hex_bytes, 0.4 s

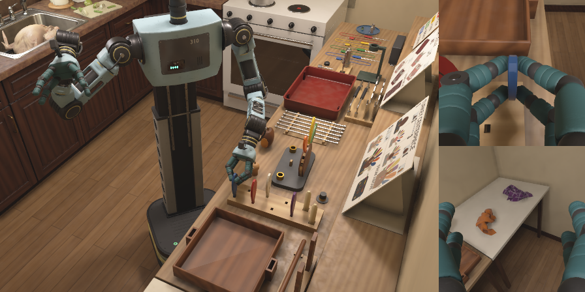R -443 618 1032, 15 24 -96, -98 13 -13, 112, tips 19 -66 131, 19 66 131, -19 66 131, -19 -66 131. L 51 1059 1143, -35 59 -73, -90 1 44, 3, tips 19 10 130, 19 -9 131, -19 -9 131, -19 10 130. Base. Camera 1168, 0 62 79, 100 1 0

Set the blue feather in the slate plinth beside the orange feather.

8008008008008008000008008008008008008008008008008008008009287F872A800800800FF6800800800800800800800800800800800800800800800
